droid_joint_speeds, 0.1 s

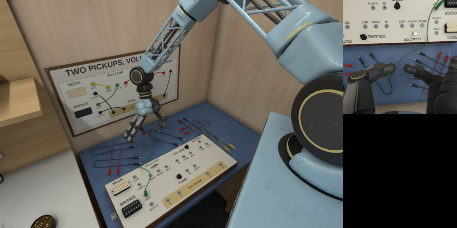R joints 44 65 35 98 -37 51 -55, 613 -166 132, -30 18 -94, 45 89 2, 19, tips 0 -22 158, 30 125 157, 0 20 160, -30 124 157. Torso joints 778. Base. Camera 182 341 724, 44 -68 -59, -84 -55 2

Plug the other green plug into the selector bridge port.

[-0.06, -0.25, -0.26, 0.28, -0.11, -0.68, 0.62, 0.88, 0.000, 0.000, 0.000, 0.000, 0.000, 0.000, 0.000, 0.000, 0.000, 0.000, 0.000, 0.000, 0.000, 0.000, 0.000, 0.00]
